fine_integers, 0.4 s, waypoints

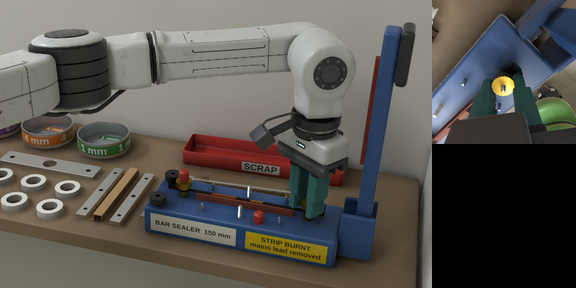R 732 -483 80, 0 0 -100, -72 -69 0, 24. Camera -92 -416 618, 88 8 -48, 10 -99 3
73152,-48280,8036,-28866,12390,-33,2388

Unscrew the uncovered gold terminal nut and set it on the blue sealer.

73304,-48123,7985,-26377,17049,-53,3888
